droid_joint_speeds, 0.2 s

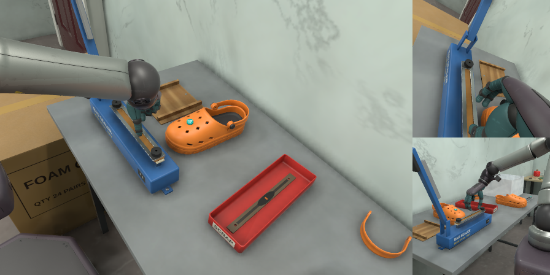R joints 83 34 64 102 8 53 -84, 457 -135 928, 1 0 -100, 58 81 1, 39, tips 15 19 124, 24 74 126, 6 73 125, -10 40 66, -21 39 59. Torso joints 576. Camera 144 -644 1468, 54 47 -70, 73 -68 9

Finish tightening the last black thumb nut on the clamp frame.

[-0.19, 0.50, -0.09, -0.71, -0.46, 1.00, -0.71, 0.59, 0.000, 0.000, 0.000, 0.000, 0.000, 0.000, 0.000, 0.000, 0.000, 0.000, 0.000, 0.000, 0.000, 0.000, 0.000, 0.000]
